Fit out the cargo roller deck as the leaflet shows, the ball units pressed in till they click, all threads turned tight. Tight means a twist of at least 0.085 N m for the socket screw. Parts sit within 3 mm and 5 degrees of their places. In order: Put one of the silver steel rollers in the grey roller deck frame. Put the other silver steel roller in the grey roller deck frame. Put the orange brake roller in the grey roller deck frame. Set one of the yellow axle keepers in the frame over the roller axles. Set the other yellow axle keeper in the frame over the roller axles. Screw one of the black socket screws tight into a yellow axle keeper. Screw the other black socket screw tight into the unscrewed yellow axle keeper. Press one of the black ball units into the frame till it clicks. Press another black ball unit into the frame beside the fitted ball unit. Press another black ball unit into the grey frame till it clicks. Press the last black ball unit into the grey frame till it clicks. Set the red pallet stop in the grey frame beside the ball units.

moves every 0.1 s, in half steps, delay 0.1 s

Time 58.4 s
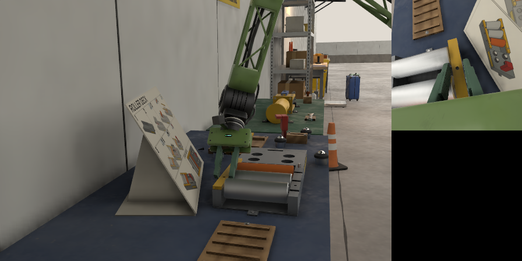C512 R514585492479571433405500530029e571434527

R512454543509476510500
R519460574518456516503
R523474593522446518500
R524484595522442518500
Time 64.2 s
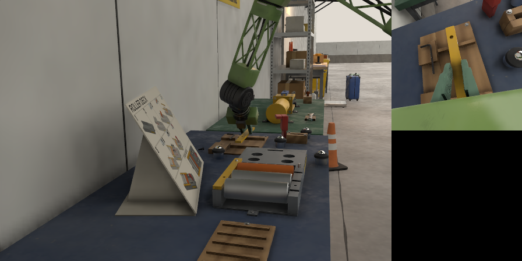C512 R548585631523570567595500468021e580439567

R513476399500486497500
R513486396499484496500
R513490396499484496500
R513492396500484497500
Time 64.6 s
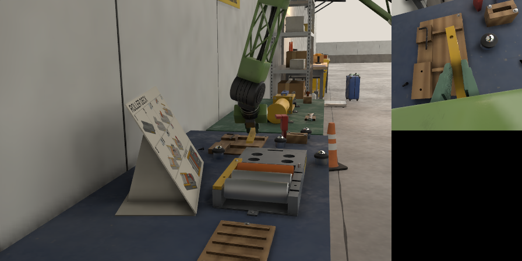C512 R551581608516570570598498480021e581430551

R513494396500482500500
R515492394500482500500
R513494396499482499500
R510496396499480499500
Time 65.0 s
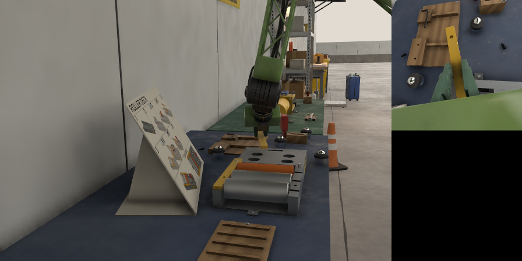C512 R554579585507569572600497494021e581424535

R512494394499480501500
R512492392499480501500
R510494393499480501500
R510494399497480503500
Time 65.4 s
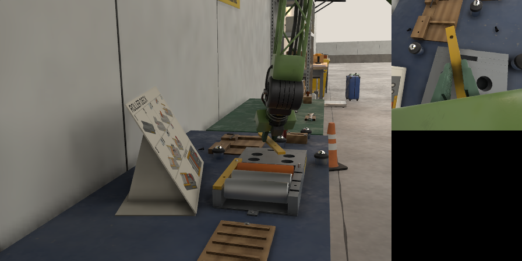C512 R556578561495570571600498509021e582420517

R511492406497480503500
R507492428499484501500
R504494453499490501500
R502498479
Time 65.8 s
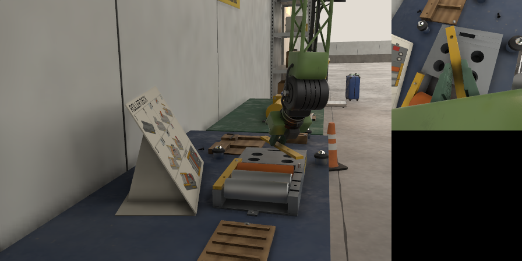C512 R557576543484570569597500523021e584417501

hold
hold
hold
R500498500
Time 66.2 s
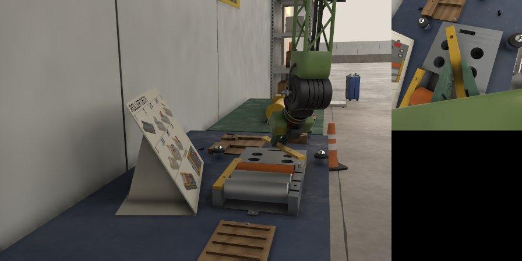C512 R558576541483571569597500523021e585417499

B501504498
B501511493
B501519487
B502526482
B502534477
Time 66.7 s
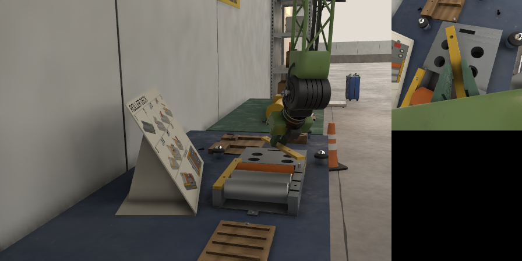C512 R557576540485571569598500521021e584417497

B502541473
B501547469
B500552465
B499556462
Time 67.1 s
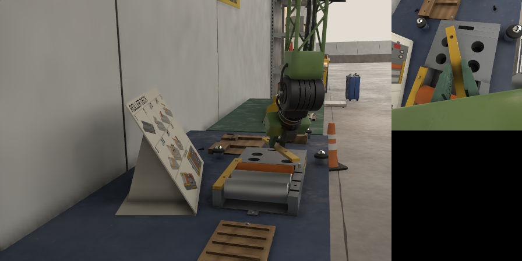C512 R556576537490571570599500513021e579417491

B497560460
B495564458
B493566456
B491566456
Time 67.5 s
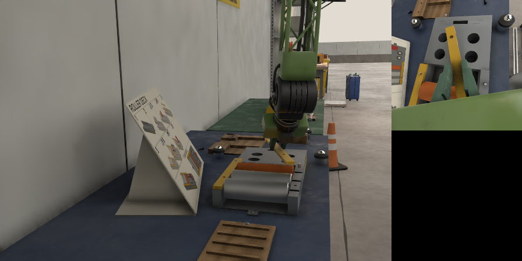C512 R556576530499571571600500501021e573417483

B488565456
B486564456
B484562458
B483558460
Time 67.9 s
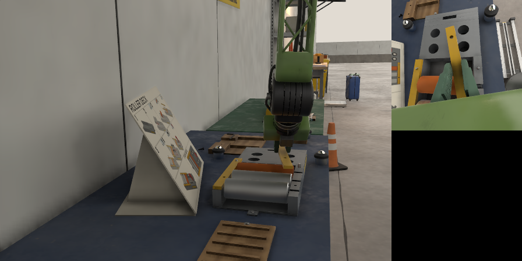C512 R558576522509571570599500488021e569417472

B483554462
B483549465
B483543469
B484536474
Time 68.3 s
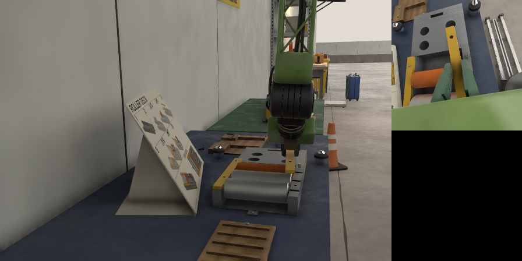C512 R563576512518571568597500475021e567417460

B487530478
B489523482
B492516487
B496509493
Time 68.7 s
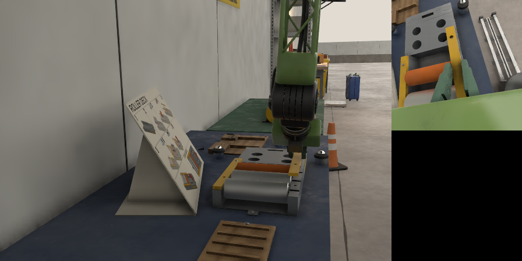C512 R566576507522571567595500469021e567417456

hold
hold
hold
hold
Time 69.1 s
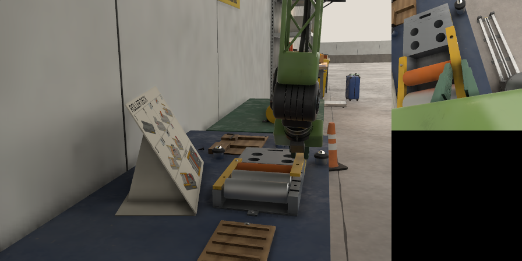C512 R567576506523571567595500468021e567417455

hold
R492508488500498500500
R487518477
R489524483500498500500
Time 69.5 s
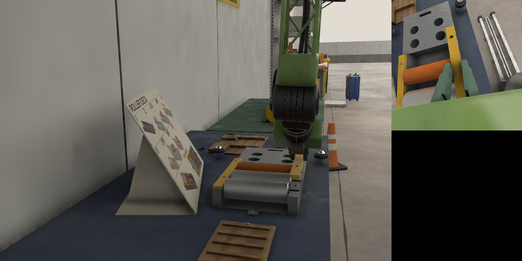C512 R566577504522571567595500469021e566417455

R497524494
R499514499
R499504499
hold
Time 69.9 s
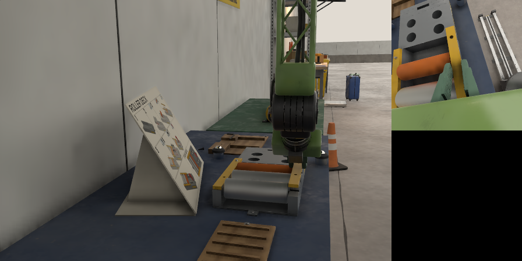C512 R565581503522571567595500469021e561421455

hold
R500506500
R500512500
R500516500
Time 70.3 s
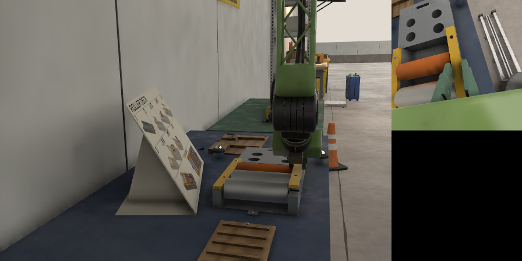C512 R565582503521571567595500469021e561422455

R500514500
R499512499
R499510499
R500508500
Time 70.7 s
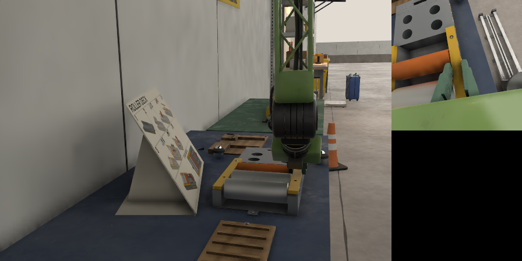C512 R564585503522571567595500469021e558425456

R500506500
hold
hold
hold
R500502500500500500510
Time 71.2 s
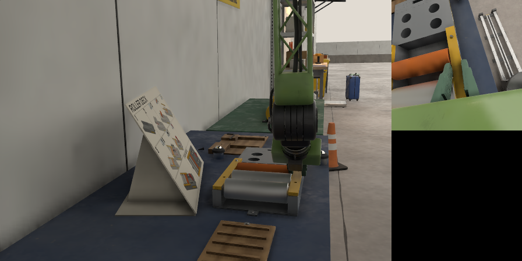C512 R564586503522571567595500469021e557426457

R500500500500500500507
hold
hold
hold
hold
